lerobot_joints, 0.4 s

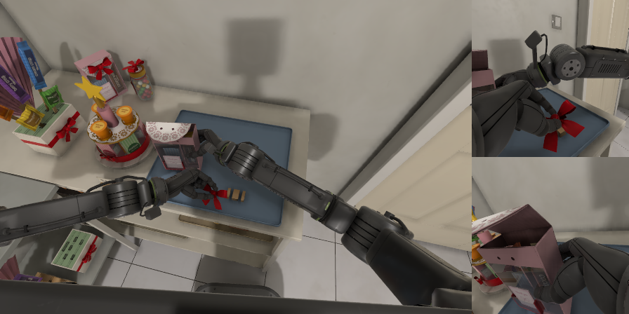R joints 34 13 -64 91 14 -32 93, 502 155 107, -1 85 -53, 100 2 1, 42, tips 13 10 105, 18 65 105, 4 65 105, -10 65 103, -23 60 91. L joints 29 65 -74 122 17 -2 76, 368 79 105, -8 -73 -67, -87 38 -31, 2, tips 13 -28 105, 13 -49 106, 6 -37 57, -8 -34 50, -18 -34 45. Torso joints 773. Base. Head 3 56. Camera 125 7 630, 56 3 -83, 6 -100 0
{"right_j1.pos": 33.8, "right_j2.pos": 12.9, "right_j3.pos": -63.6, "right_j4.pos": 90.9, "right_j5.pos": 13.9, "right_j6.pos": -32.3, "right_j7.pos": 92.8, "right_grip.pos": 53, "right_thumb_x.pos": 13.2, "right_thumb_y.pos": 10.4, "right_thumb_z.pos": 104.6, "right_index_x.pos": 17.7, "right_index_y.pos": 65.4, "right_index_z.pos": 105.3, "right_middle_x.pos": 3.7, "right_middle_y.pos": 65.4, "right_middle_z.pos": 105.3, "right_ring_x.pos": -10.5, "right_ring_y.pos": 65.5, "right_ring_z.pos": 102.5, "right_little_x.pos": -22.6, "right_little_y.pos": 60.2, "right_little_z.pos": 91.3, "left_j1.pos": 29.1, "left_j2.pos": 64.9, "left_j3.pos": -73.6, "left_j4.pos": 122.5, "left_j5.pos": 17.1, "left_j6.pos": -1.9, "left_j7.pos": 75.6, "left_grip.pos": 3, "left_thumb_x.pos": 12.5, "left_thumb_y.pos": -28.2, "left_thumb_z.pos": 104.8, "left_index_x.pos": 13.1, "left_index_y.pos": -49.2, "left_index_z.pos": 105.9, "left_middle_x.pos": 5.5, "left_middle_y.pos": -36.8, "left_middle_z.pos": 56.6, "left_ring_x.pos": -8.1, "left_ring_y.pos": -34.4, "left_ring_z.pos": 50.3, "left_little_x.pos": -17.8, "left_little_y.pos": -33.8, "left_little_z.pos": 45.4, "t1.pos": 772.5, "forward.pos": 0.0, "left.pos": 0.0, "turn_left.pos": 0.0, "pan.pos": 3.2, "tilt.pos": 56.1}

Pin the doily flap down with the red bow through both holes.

{"right_j1.pos": 33.9, "right_j2.pos": 11.7, "right_j3.pos": -64.7, "right_j4.pos": 87.9, "right_j5.pos": 12.3, "right_j6.pos": -29.9, "right_j7.pos": 93.8, "right_grip.pos": 54, "right_thumb_x.pos": 13.0, "right_thumb_y.pos": 9.3, "right_thumb_z.pos": 104.5, "right_index_x.pos": 17.4, "right_index_y.pos": 66.6, "right_index_z.pos": 105.2, "right_middle_x.pos": 3.6, "right_middle_y.pos": 66.6, "right_middle_z.pos": 105.4, "right_ring_x.pos": -10.3, "right_ring_y.pos": 66.6, "right_ring_z.pos": 102.2, "right_little_x.pos": -22.7, "right_little_y.pos": 61.7, "right_little_z.pos": 91.3, "left_j1.pos": -9.0, "left_j2.pos": 60.0, "left_j3.pos": -37.6, "left_j4.pos": 120.0, "left_j5.pos": 12.9, "left_j6.pos": 14.6, "left_j7.pos": 61.4, "left_grip.pos": 0, "left_thumb_x.pos": 13.3, "left_thumb_y.pos": -34.6, "left_thumb_z.pos": 103.2, "left_index_x.pos": 14.0, "left_index_y.pos": -42.3, "left_index_z.pos": 103.9, "left_middle_x.pos": 5.5, "left_middle_y.pos": -36.8, "left_middle_z.pos": 56.4, "left_ring_x.pos": -8.2, "left_ring_y.pos": -34.6, "left_ring_z.pos": 50.2, "left_little_x.pos": -17.5, "left_little_y.pos": -33.8, "left_little_z.pos": 45.2, "t1.pos": 772.6, "forward.pos": -0.2, "left.pos": 0.2, "turn_left.pos": 0.0, "pan.pos": 3.1, "tilt.pos": 56.0}
